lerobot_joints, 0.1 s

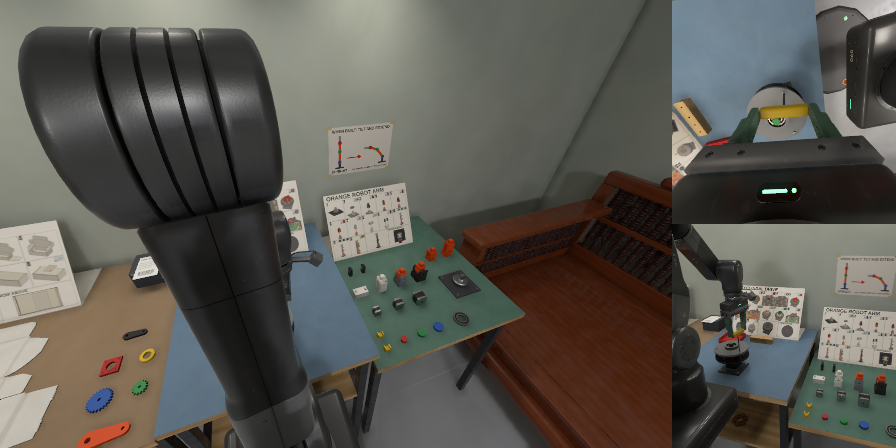R joints -4 11 119 0 50 -76, 343 -46 202, 1 0 -100, -99 17 -1, 71. Torso joints 482. Base. Camera -87 -29 740, 77 -27 -58, -33 -94 0
{"j1.pos": -4.2, "j2.pos": 11.0, "j3.pos": 118.7, "j4.pos": -0.4, "j5.pos": 50.0, "j6.pos": -75.8, "grip.pos": 64, "t1.pos": 481.8, "forward.pos": 0.0, "left.pos": 0.0, "turn_left.pos": 0.0}

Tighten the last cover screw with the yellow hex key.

{"j1.pos": -3.8, "j2.pos": 11.0, "j3.pos": 118.5, "j4.pos": 0.4, "j5.pos": 50.5, "j6.pos": -49.3, "grip.pos": 56, "t1.pos": 481.7, "forward.pos": 0.0, "left.pos": -0.1, "turn_left.pos": 0.0}
